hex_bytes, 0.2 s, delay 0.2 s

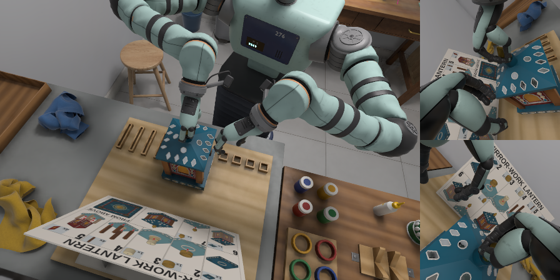R -14 520 315, 0 100 0, -26 0 -96, 0, tips 16 35 101, 16 39 101, 2 52 103. L 88 505 275, 0 100 0, 94 0 34, 35, tips 12 -16 104, 18 -63 106, 3 -63 105. Base. Camera 1543, 6 87 50, 100 -7 0

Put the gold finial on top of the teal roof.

7FE7F97F4800800800FFD8168137F47FD7ED7F37FB81680B800800800800800800916800800800800800800800800800800800800
